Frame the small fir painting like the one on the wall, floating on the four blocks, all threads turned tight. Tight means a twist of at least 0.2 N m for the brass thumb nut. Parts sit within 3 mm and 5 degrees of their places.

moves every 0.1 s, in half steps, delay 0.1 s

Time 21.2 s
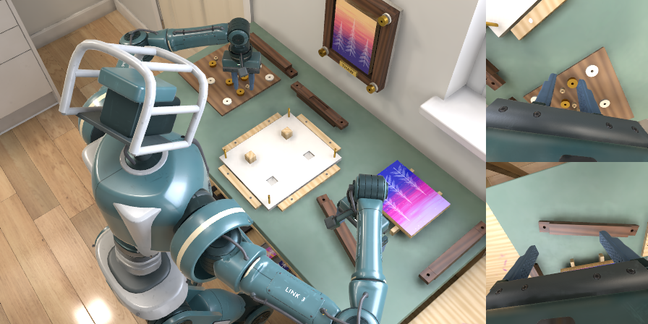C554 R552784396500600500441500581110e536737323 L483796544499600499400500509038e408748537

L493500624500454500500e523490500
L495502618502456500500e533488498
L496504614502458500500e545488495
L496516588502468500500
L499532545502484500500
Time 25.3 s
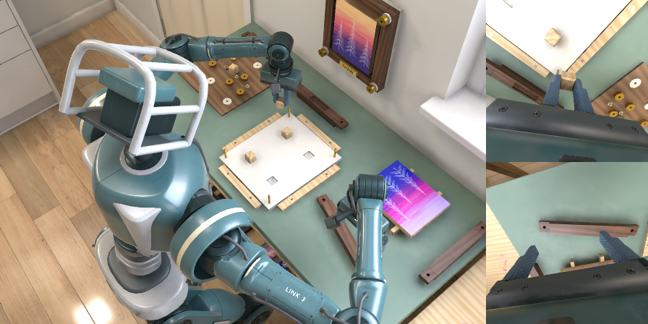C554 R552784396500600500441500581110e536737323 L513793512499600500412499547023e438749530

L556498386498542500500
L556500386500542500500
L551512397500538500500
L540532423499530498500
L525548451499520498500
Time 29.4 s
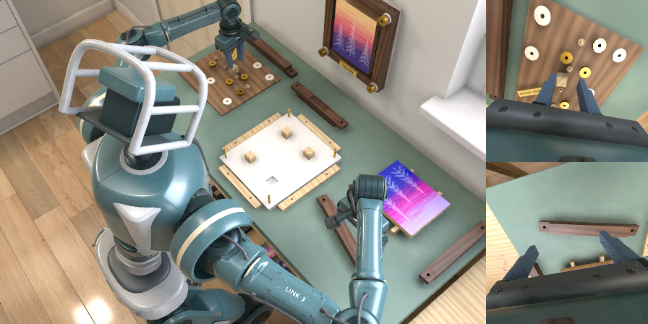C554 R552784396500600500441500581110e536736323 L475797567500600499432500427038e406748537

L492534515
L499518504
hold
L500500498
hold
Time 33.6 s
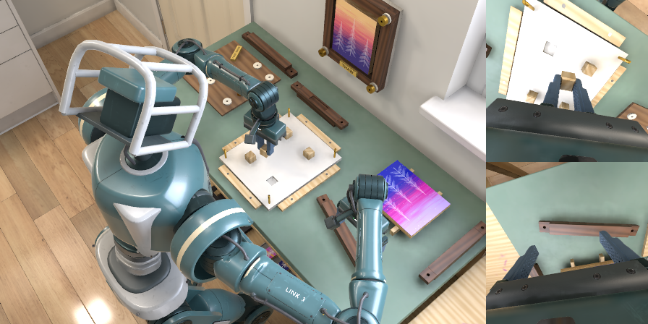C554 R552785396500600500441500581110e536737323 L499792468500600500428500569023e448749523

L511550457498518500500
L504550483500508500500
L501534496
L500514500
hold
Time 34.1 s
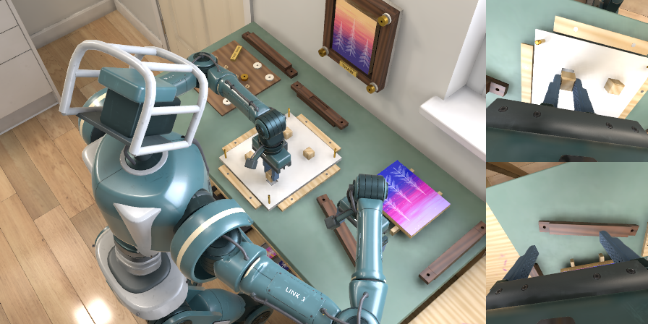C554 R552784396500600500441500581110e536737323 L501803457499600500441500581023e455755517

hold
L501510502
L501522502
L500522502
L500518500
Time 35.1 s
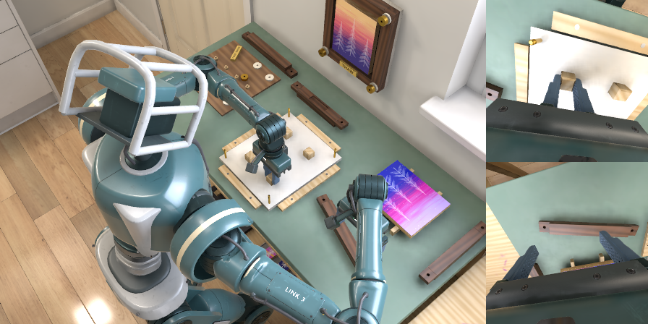C554 R552784396500600500441500581110e536737323 L502808457500600500441500581024e454757516

L500502500500500500540
L500498500500500500533
hold
hold
hold
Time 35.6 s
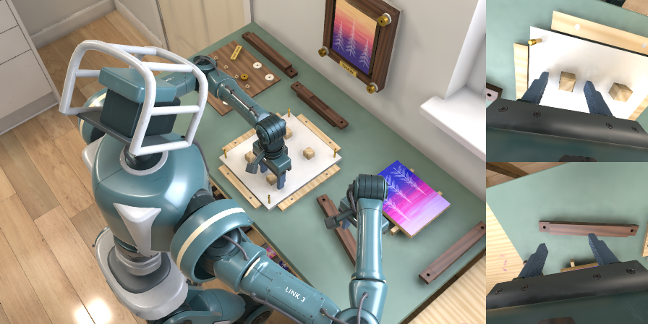C554 R552784396500600500441500581070e536737323 L502808457500600500441500581070e454757516

hold
R503502505500512500500 L500488500
R506502516500530500500 L500468500
R512504528500556500500 L505452505500506500500
R515508539500580500500 L511444513500514500500
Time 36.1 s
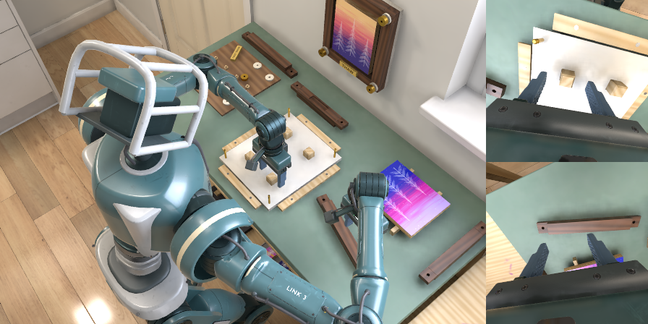C554 R554785399500600500461500592070e538737326 L502802457500600500442500582070e455754517

R519508548500594500500 L527452532500528500500e502462509
R520508551500600500500 L547472557498552500500e495466513
R520508551500600500500 L563490578498570500500e492460515
R519508548500600500500 L572496589499580498500e498460508
R519508546500598500500 L578498592499586498500e507472498
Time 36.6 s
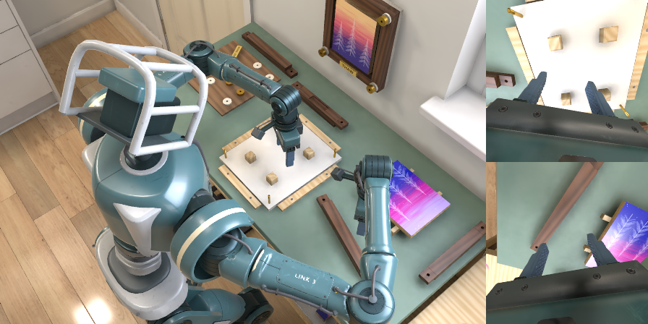C554 R559787412500600500542500591070e544738336 L514795472499600500482500598070e455746519

R519508546500596500500 L578500592499588498500e515482489
R519508548500598500500e515498545 L578500592499586496500
R518506550500600500500e513498547 L571500586501580496500
R518506550500600500500e511504546 L560500573501568496500
R521510549500602500500e510506550 L544502553500550498500
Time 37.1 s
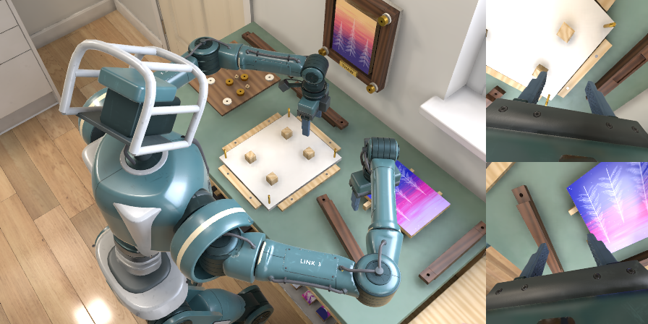C554 R564789425499600500598501520070e548739350 L534794496500600499556501583070e459740515

R521508549500600498500e508506550 L528502530502532499500
R519506548500600498500e506504549 L512502511
R518508550500602500500e504500549
R520510551500602500500e503504554 L500502500500500500500
R521508549500600500500e501508554
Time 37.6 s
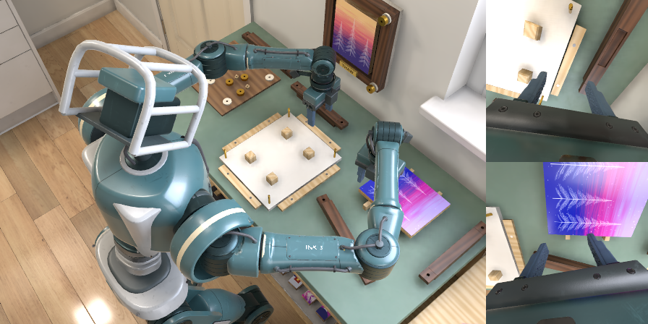C554 R569791438500600500572500431070e551740364 L539795502500600500572500570070e464740511

R521508549500602500500e499502553
R521508549500600500500
R520506551500602498500
R518508550500600500500
R519508548500598500500
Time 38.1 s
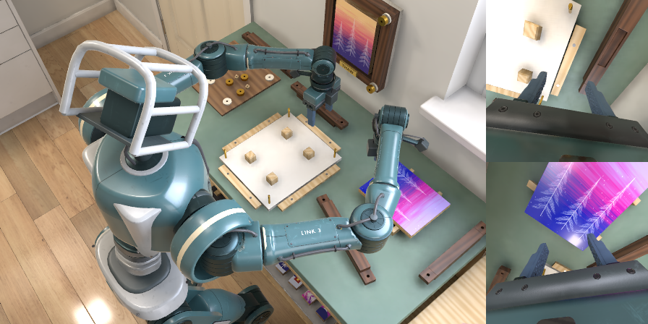C554 R575793452500600500484500401070e550741379 L539795502500600500572500570070e464740511

R518508544500588500500
R514504534500568500500
R509502521500544500500
R504500509500520498500
hold
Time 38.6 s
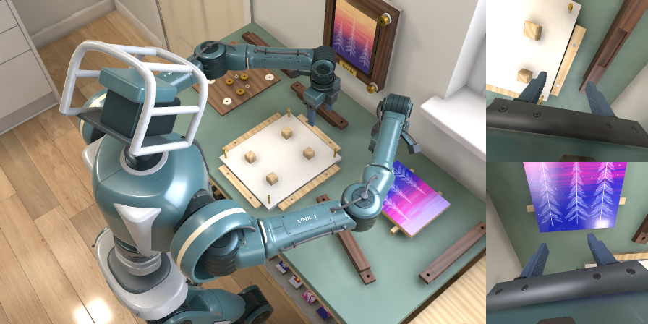C554 R578795461499600500429500430070e547742392 L539795502500600500572500570070e464740511

R500500498500500500500
hold
hold
B500499499
B500495497
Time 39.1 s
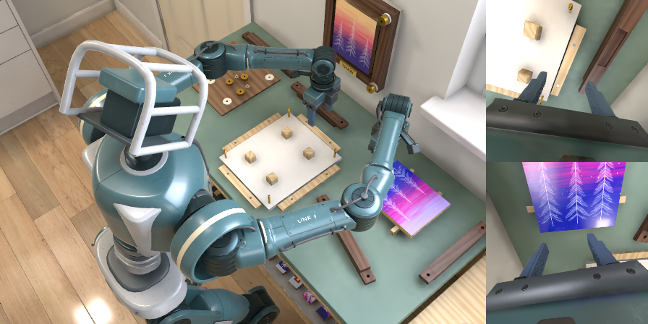C554 R579795461500600500428500430070e547742392 L539795502500600500572500570070e464740511

B501488493
B502481489
B502475485
B503471482
B503468480
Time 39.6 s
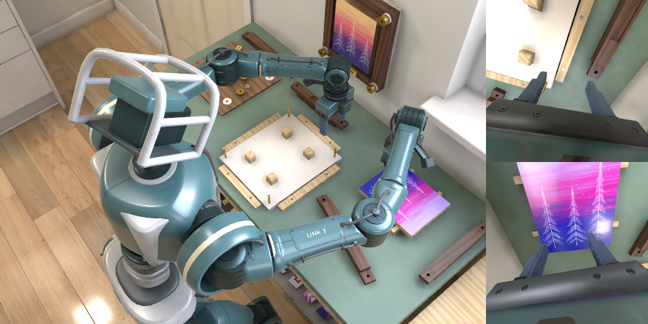C554 R588795445500600500425500434070e553742378 L550795488500600500575500566070e476740501

B503467480
B503468480
B503469481
B502472483
B502477485
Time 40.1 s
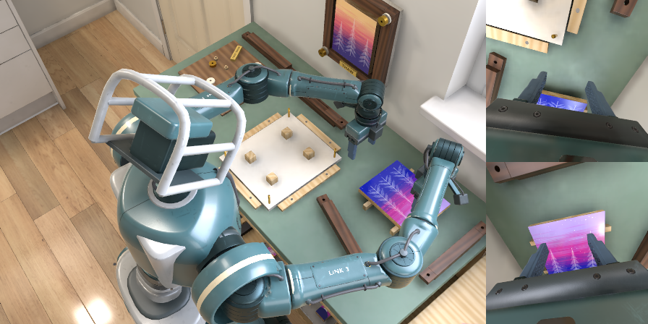C554 R602795420500600500420500440070e562742356 L568795465500600500580500561070e494740484

B501483489
B501489493
hold
hold
hold
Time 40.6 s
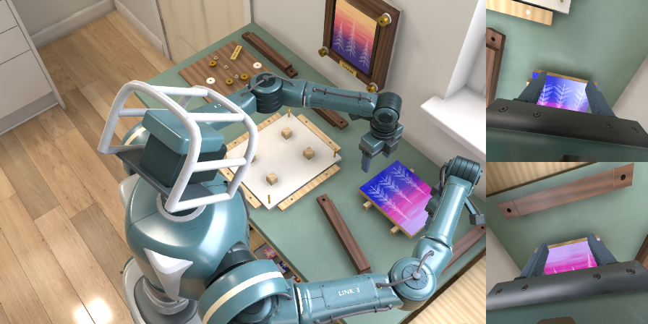C554 R606795412500600500419500441070e565742349 L573795458500600500581500559070e500740478

hold
hold
R503518505 L502518499
R506534510500498500500 L504538499
R506540510 L506544500
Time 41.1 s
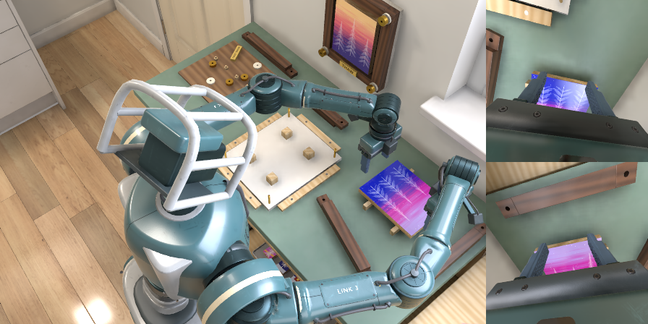C554 R606797413500600500419500441070e564742350 L573797458500600500581500559070e499741478

R502536507 L504540499
R501532504 L502534500
R500528502 L502528500
R497518503 L503518497
R496506507 L504508491
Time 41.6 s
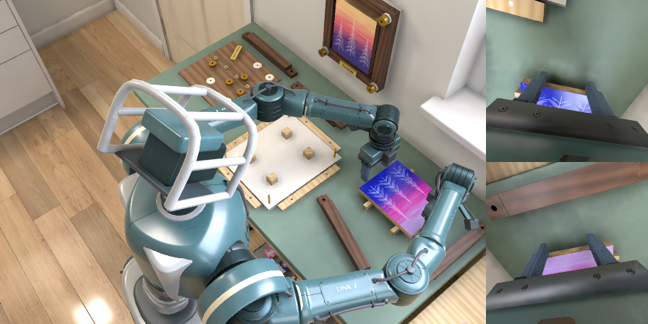C554 R607806414500600500419500441070e563747353 L574807458500600500581500559070e500746476

R494500509 L506502491
R494500507 L506500493
R495500505 L504500493
hold
hold
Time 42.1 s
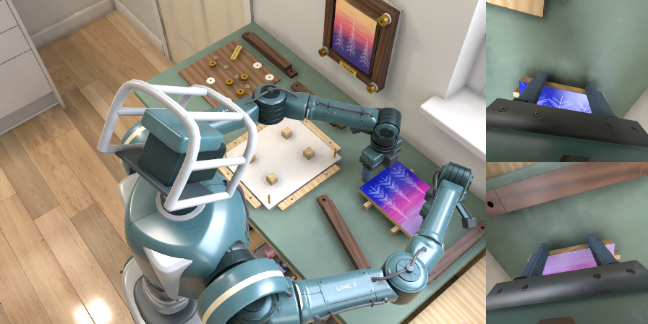C554 R606806415500600499420500441070e563747354 L574808457499600501581500558070e501747474

R496482507 L504480493
R496462507 L504462493
R494450509502496500500 L498450493499498498500
R489452512502492500500 L486450490498492500500
R482462520502480500500 L465460485498482500500e478478540
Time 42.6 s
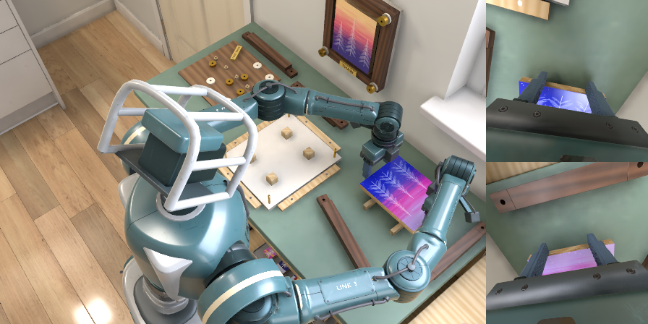C554 R606798416501600499421500438070e564743353 L573799457499600501579500561070e500743476

R472476528501470502500 L443474479498470500500
R466488537501464502500 L431486478498464500500
R463494540502460500500 L428494476498462500500
R459498541502460500500 L429498472498460500500
R456498543501460502500 L433498471498460500500
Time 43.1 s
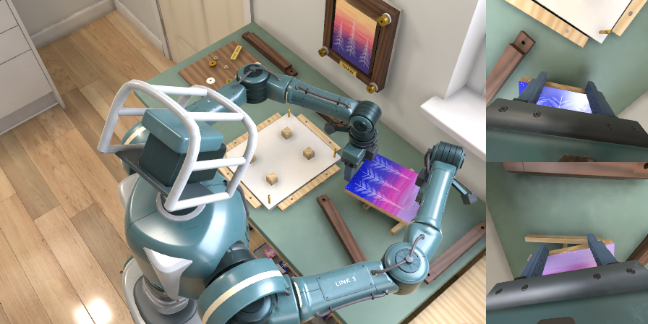C554 R599795423501600499442500419070e563741356 L557796453499600501559499581070e492742488

R454498544503460503500 L437496472498462500500
R451498545503462503500 L439496472498462500500e473500524
R447498544501460502500 L441498471498462500500e476498521
R445500546501460502500 L444498469500462500500
R441500547501460504500 L446498470500460500500
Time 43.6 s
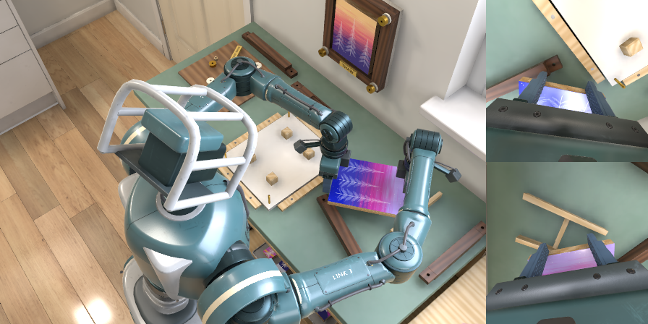C554 R589794433501600500475500403070e561741362 L538796446499600501526500597070e483743496

R439498546501460504500 L450498471499462498500
R435498545501460502500 L454498472499462498500
R433500543501460502500 L455496472500462498500
R431500542501460504500 L461496474500462498500
R428500541501460504500 L463498474500462498500
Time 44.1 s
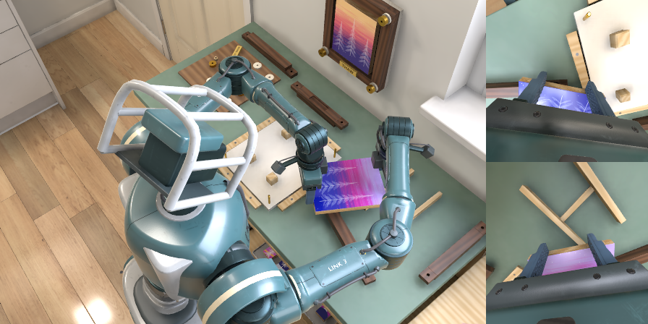C554 R576794444502600500511500401070e558741370 L523796438499600500490499599070e480744499

R424500540499460504500 L465498477500462498500
R424500539499462504500 L469496478500462498500
R427500535499464504500 L474498481501466496500
R437500527499470506500 L483498487503472497500
R457500514499482506500 L493498494502484499500
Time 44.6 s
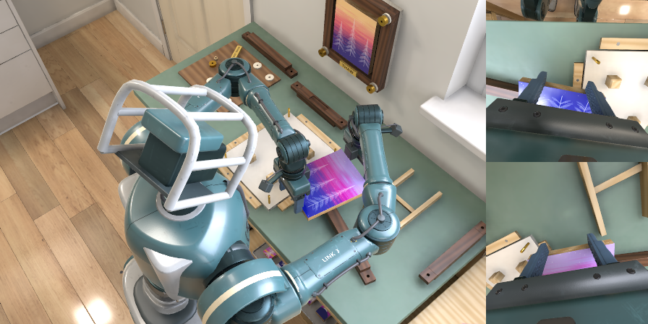C554 R560794455502600501544500410070e553741378 L512796431499600499457500590070e479746499

R477500502 L504498501500494498500
hold
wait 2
B500501500
B500502501
B500503502
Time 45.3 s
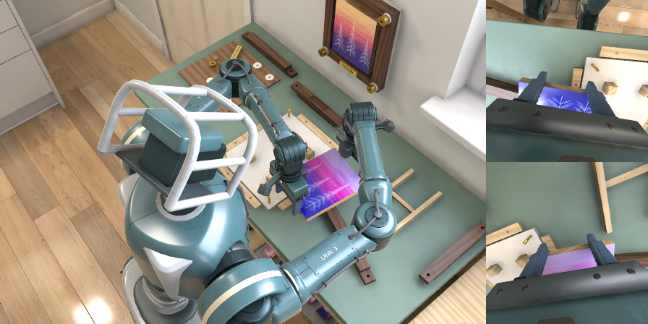C554 R557794456501600501548500412070e552741380 L511796430498600499453500588070e480746499

B500503502
B500504503
B500506503
B499507504
B499507504
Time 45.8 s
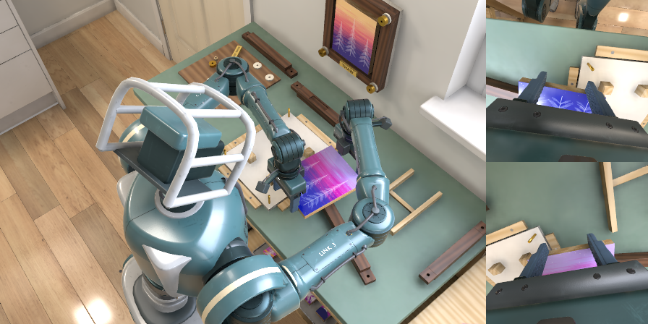C554 R555794460501600501549500413070e550741384 L509796433498600499452500588070e477746502

B500507505
B500508505
B500509505
B499510506
B499510506
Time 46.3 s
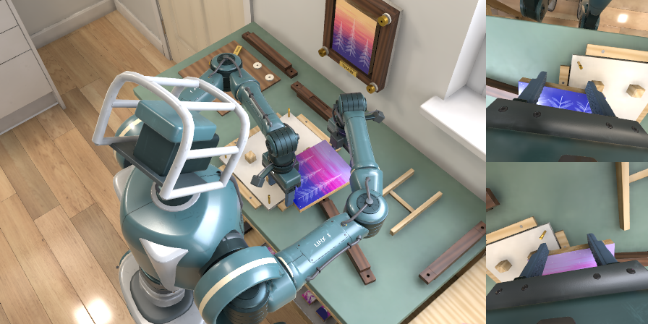C554 R552794465501600501551500414070e549741389 L506796437498600499450500587070e473746505

B500510506
B500511506
B500511507
B499510506
B499510506
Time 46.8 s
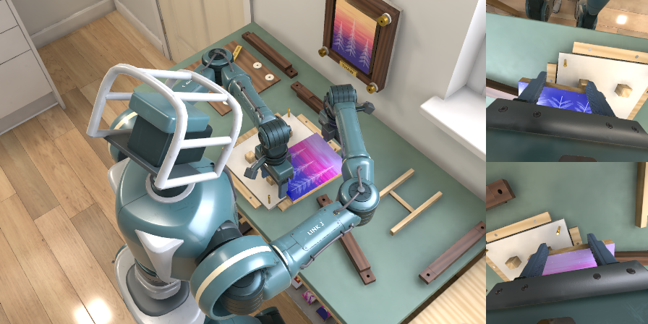C554 R547794472501600501553500415070e545741396 L502796444498600499448500586070e467746511

B499510506
B500510506
B500510506
B500509505
B500508505
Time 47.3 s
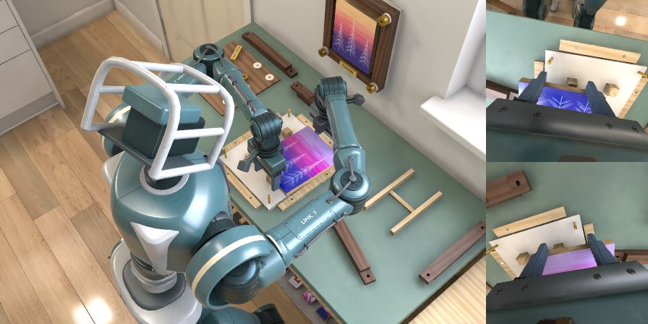C554 R541794480501600501555500416070e541741404 L497796450498600499446500584070e460746517

B500507504
B499506504
B499506503
B500505503
B500504503
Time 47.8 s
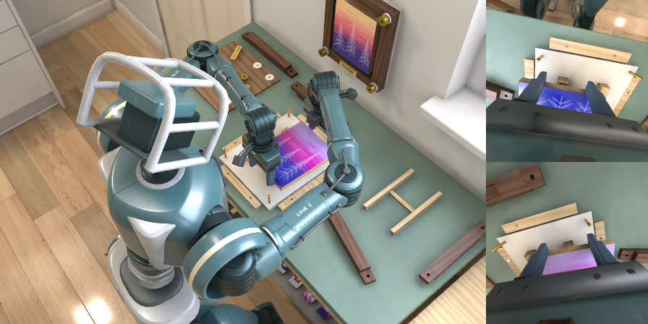C554 R538794484501600501556500417070e540741408 L494796453498600499445500583070e457746519

B500503502
hold
hold
B500504503
B499511507
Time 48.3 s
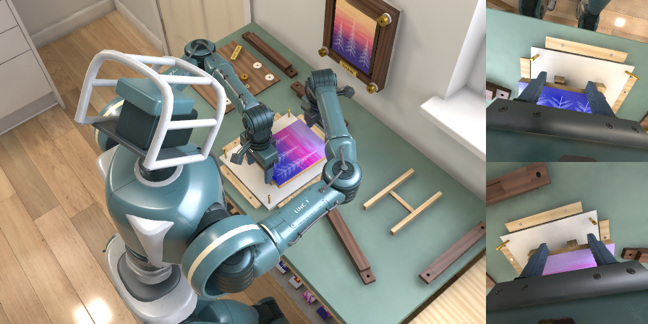C554 R537794486501600501557500418070e538741410 L493796455498600499444500583070e455746521

B499517510
B499518510
B500513507
hold
L511496505503500497500
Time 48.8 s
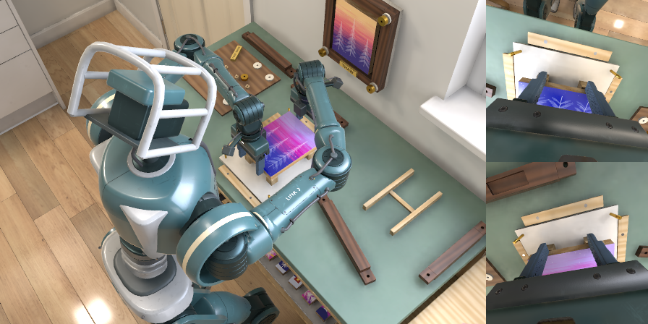C554 R529794495501600501559500419070e534741419 L487796463498600499442500581070e447746527

hold
hold
L508498508
R486502497
hold
hold
